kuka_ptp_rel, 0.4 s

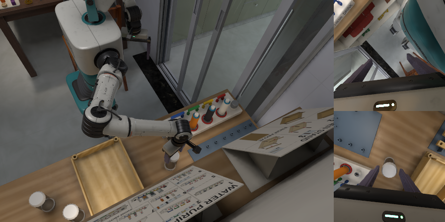R joints 60 130 -79 110 -76 72 -124, 152 -609 154, 0 0 -100, -97 -24 0, 74. L joints 145 -2 -112 118 -41 53 -31, 242 -40 228, 0 0 -100, -84 54 -1, 128. Torso joints 381. Base. Camera -149 -884 1164, 33 41 -85, 86 -50 9

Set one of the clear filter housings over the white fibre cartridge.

R: PTP_REL {A1 1.34, A2 -0.69, A3 -2.00, A4 0.13, A5 -1.38, A6 -0.71, A7 0.54}
L: PTP_REL {A1 -0.04, A2 -0.07, A3 -0.03, A4 -0.03, A5 -0.03, A6 -0.05, A7 0.02}
